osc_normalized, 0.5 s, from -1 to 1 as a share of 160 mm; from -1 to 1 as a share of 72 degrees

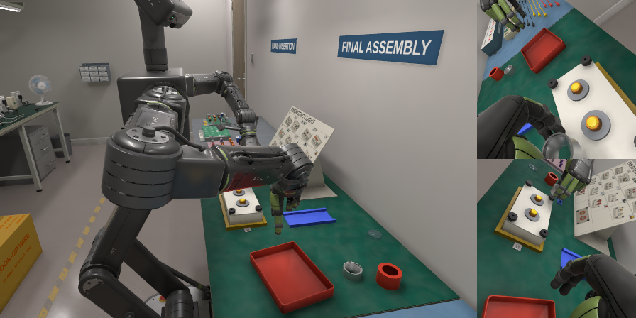R 300 -305 152, -1 0 -100, 27 96 -1, 61, tips 15 9 125, 23 84 126, 7 84 125, -10 40 66, -21 39 59. L 309 72 106, -1 1 -100, -7 100 1, 39, tips 15 -19 124, 24 -73 125, 6 -73 125, -10 -40 59, -21 -39 53. Base. Camera 93 -901 564, 17 92 -37, 98 -18 -1

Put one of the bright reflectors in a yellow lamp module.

[0.000, 0.000, 0.000, 0.000, 0.000, 0.000, -0.26, 0.000, 0.000, 0.000, 0.000, 0.000, 0.000, 0.000, 0.000, 0.000, 0.000, 0.000, 0.000, 0.000, 0.000, 0.000, -0.262, -0.199, -0.015, -0.007, -0.001, 0.122, 0.49, 0.000, 0.000, 0.000, 0.000, 0.000, 0.000, 0.000, 0.000, 0.000, -0.005, -0.006, -0.008, -0.003, -0.007, -0.007, 0.000, 0.000, 0.000]
